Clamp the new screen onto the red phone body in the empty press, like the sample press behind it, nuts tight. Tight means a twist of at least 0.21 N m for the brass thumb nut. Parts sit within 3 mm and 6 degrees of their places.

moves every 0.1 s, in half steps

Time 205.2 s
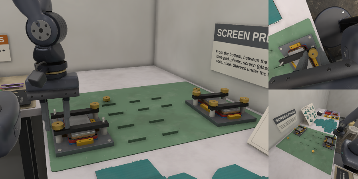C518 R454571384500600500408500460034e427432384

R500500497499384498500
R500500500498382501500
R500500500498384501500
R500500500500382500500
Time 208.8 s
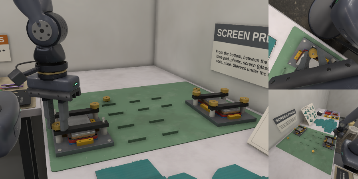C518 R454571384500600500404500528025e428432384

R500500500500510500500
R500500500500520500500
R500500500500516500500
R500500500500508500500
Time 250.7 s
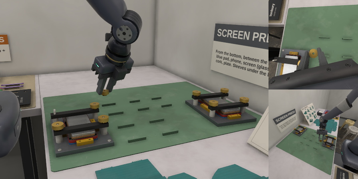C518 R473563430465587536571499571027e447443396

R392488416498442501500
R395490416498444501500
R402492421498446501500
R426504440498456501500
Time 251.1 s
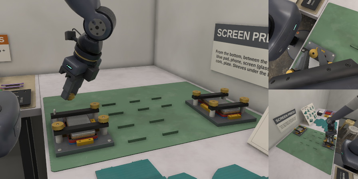C518 R451561413454587519536499593027e437436392

R449516457498470501500
R475514477498484501500
hold
hold
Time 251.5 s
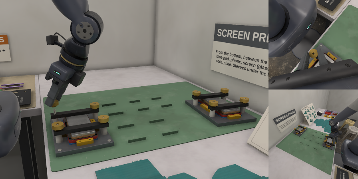C518 R443563407451587512522500598027e436436392

hold
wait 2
R500502500
hold
hold
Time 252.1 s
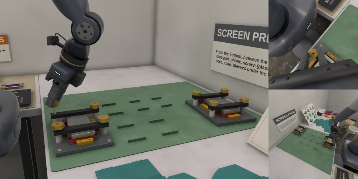C518 R444564407451586511522500598027e437436392

hold
R500504500
R500508500
R500510500
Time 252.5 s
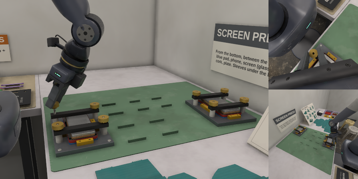C518 R444565407451586511522500597027e438437393

R502510499
R500508500
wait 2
R500498497
R500500497
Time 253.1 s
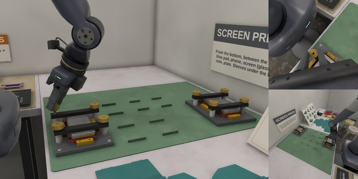C518 R444566408451586511522500598027e440438393

R502508499
R500514500
R500510500
hold
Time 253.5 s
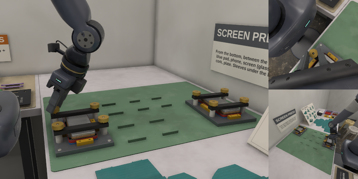C518 R444568408451586511522500598027e442439394

hold
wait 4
R499500498500500500511
hold
hold
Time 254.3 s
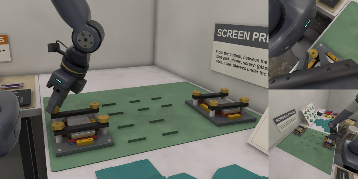C518 R444568407451586511522500598036e442439394

hold
R500498500499494493500
R502498496496482477500
R502500496494468460500
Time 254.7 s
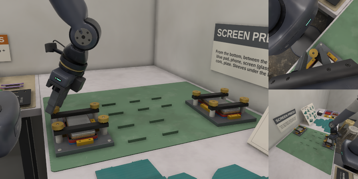C518 R444568407457590507516500599038e438437394

R503504497498456446500
R504504499501452443500
R503504500505462454500
R501504502505476469485
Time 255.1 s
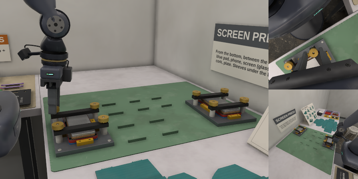C518 R444569407494600499484500599038e422431395

R501502502502488487500
hold
R502500499
hold
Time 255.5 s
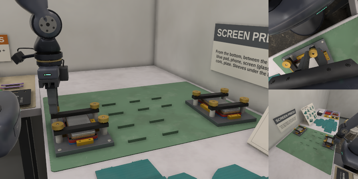C518 R445569407500600500478500598026e420431395

hold
R502502499500550500497
R502502499500600500500
R502502499500616500500
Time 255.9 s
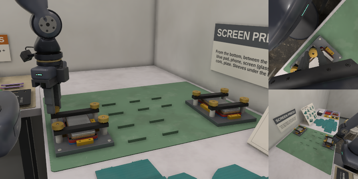C518 R445570407500600500525500597026e420431395

R502502499500616500500
R502502499500620500500
R502502499500620500500
R502502499500618500500
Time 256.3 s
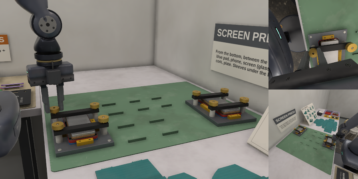C518 R445570407500600500591500542026e420431395

R502502499500618500500
R502502499500618500500
R502502499500616500500
R502502499500618500500
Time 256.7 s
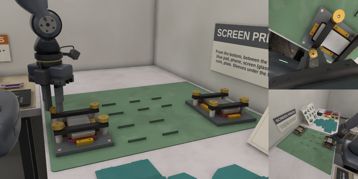C518 R445570407500600500590500456026e420431395

R502502499500620500500
R502502499500618500500
R502502499500616500500
R502502499500616500500
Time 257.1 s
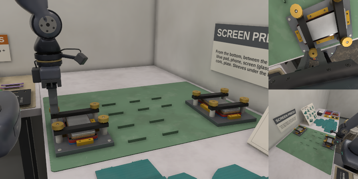C518 R445570407500600500523500403026e421431395

R502502499500618500500
R500502500500618500500
R500502500500616500500
R502502499500618500500
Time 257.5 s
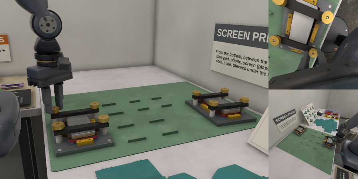C518 R445570407500600500439500421026e421431395

R502502499500618500500
R502502499500618500500
R500502500500616500500
R500502500500618500500
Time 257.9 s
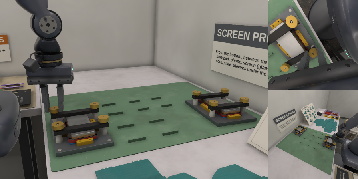C518 R445570407500600500400500497026e421431395

R502502499500616500500
R502502499500618500500
R502502499500602500508
R502502499500522500500
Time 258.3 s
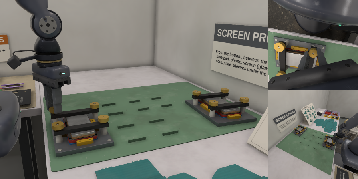C518 R445570407500600500424500564026e421431395

R502502499500432500500
R502502499500390500500
R502502499500382500500
R500502500500382500500
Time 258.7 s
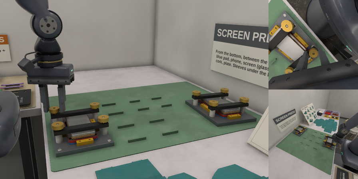C518 R445570407500600500400500503034e421431395

R499500498500382500500
R499500498500384500500
R500500500500382500500
R500500500500384500500
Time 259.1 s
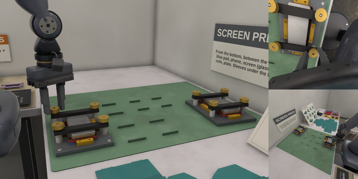C518 R445570407500600500444500417034e421431395

R502500499500384500500
R500500497500386500500
R499498498500382500500
R499498498500382500500
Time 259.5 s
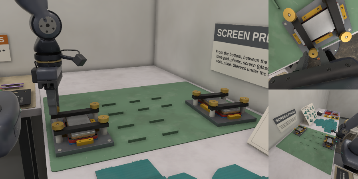C518 R445570407500600500529500404034e421431395

R500500500500384500500
R500500500500386500500
R502500499500386500500
R502500499500384500500
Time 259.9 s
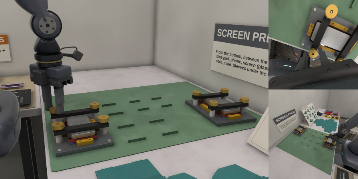C518 R445570407500600500592500461034e421431395

R500500500500382500500
R499500498500386500500
R499500498500382500500
R500500497499384498500
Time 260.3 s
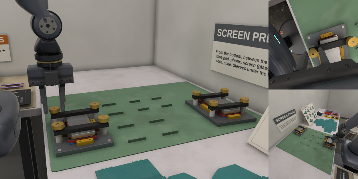C518 R445570407500600500588500547034e421431395

R502500499499384498500
R500498500500384500500
R500498500500382500500
R499500498500382500500
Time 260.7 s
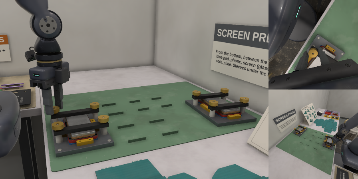C518 R445570407500600500519500598034e421431395

R499500498500402500489
R500500500500484500500
R502500499500570500500
R502500499500608500500
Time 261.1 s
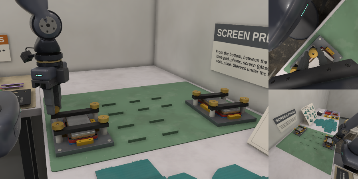C518 R445570407500600500526500597027e421431395

R502500499500614500500
R502500499500616500495
R502500499500618500500
R502500499500618500500
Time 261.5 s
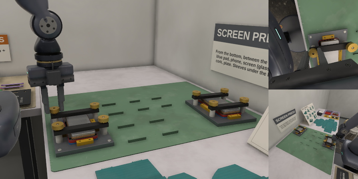C518 R445570407500600500591501541027e421431395

R502500499500616500500
R502500499500616500500
R502500499500614500500
R502500499500616500500
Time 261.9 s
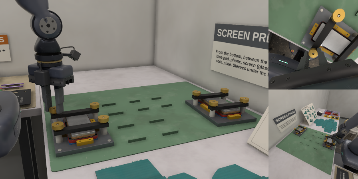C518 R445570407499600500589500455027e421431395

R502500499500618500500
R502500499500616500500
R502500499500616500500
R502500499500616500500
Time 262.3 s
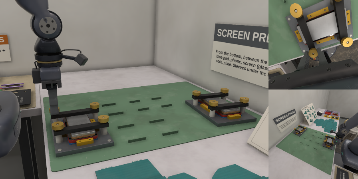C518 R445570407499600500522500402027e421431395

R502500499500618500500
R502500499500616500500
R502500499500614500500
R502500499500616500500
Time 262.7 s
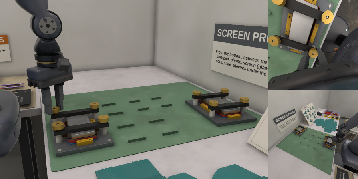C518 R445570407500600500438500421027e421431395

R502500499500616500500
R502500499500616500500
R502500499500616500500
R502500499500616500500
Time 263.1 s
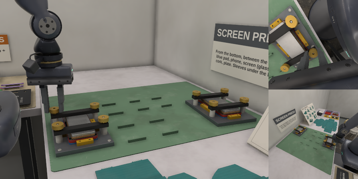C518 R445570407500600500400500498027e421431395

R502500499500616500500
R502500499500616500500
R502500499500608500500
R502500499500568500500
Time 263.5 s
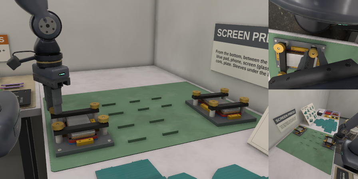C518 R445570407500600500429500571027e421431395

R502500499500524500500
hold
hold
R502500499500450500510
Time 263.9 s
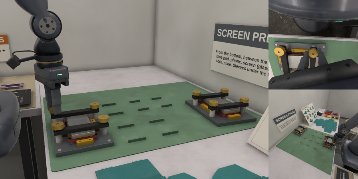C518 R445570407500600500429500571027e421431395

R502500499500400500507
R500500500500384500500
R499500498500384500500
R499500498500384500500
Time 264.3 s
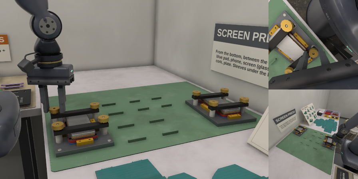C518 R445570407500600500400500491034e421431395

R499500498500382500500
R500500500500384500500
R500500500500386500500
R502500499500386500500
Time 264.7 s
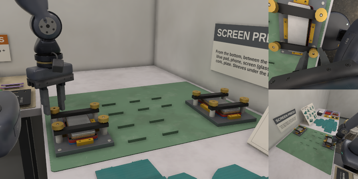C518 R445570407500600500443500418034e421431395

R500500497500384500500
R499500498500384500500
R499498498500382500500
R500498500500382500500
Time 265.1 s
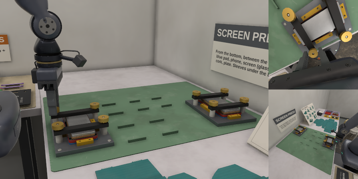C518 R445570407500600500527500404034e421431395

R502500499500382500500
R502500499500382500500
R500500500500382500500
R499500498499384498500
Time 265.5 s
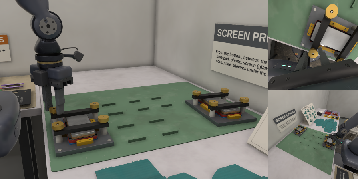C518 R445570407500600500592500461034e422431395

R499500498499382498500
R500498500500382500500
R500500500500382500500
R502500499500384500500
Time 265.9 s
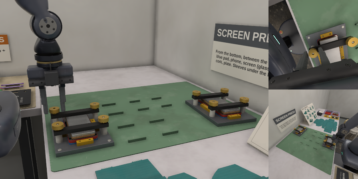C518 R445570407500600500588500547034e421431395

R500500497500384500500
R499500498500384500500
R499500498500382500500
R500498500500384500500
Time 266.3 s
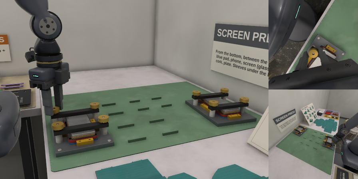C518 R445570407500600500519500598034e422431395

R500498500500398500489
R500500500500482500500
R502500499500572500500
R502500499500610500500
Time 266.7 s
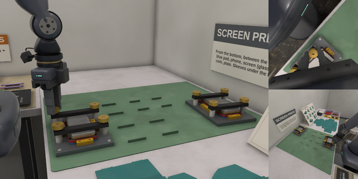C518 R445570407500600500525500597027e421431395

R502500499500616500500
R502500499500618500495
R502500499500618500500
R502500499500618500500
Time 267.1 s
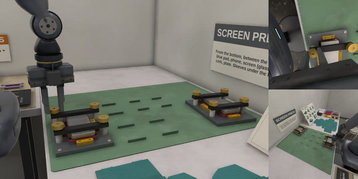C518 R445570407500600500591500541027e421431395

R502500499500616500500
R502500499500616500500
R502500499500614500500
R502500499500616500500
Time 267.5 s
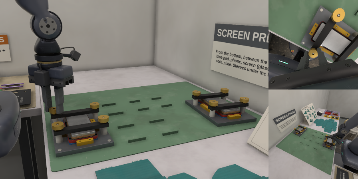C518 R445570407500600500590500456027e422431395

R502500499500616500500
R502500499500618500500
R502500499500616500500
R502500499500616500500
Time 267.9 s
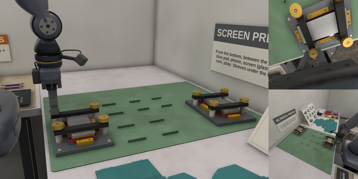C518 R445570407500600500523500403027e422431395

R502500499500618500500
R502502499500618500500
R502502499500616500500
R502502499500614500500
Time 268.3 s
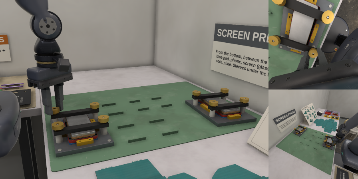C518 R445570407500600500439500421027e422431395

R502502499500618500500
R502502499500618500500
R502502499500616500500
R502502499500614500500
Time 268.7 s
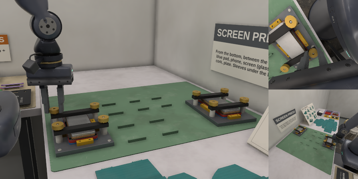C518 R445570407500600500400500498027e422431395

R502502499500614500500
R502502499500618500500
R502502499500602500510
R502502499500518500507
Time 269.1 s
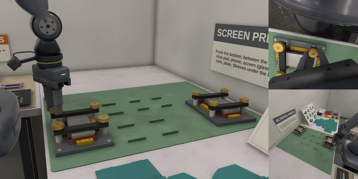C518 R445571407500600500424500565034e422431395

R500500500500432500500
R499498498500392500500
R499500498500384500500
R499500498500382500500
